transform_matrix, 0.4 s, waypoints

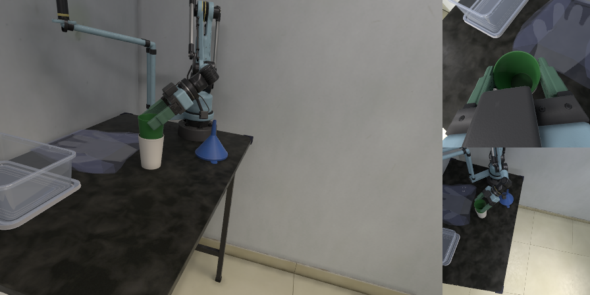R 214 -254 147, -6 -78 -62, -100 9 -1, 72. Camera 973 -476 402, -79 48 -38, 49 87 10
matrix: -0.059 -0.996 -0.063 0.214 -0.614 0.086 -0.785 -0.254 0.787 -0.008 -0.617 0.147; gripper: 0.072

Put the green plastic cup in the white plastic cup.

matrix: -0.059 -0.996 -0.063 0.213 -0.617 0.086 -0.782 -0.254 0.785 -0.007 -0.619 0.136; gripper: 0.060
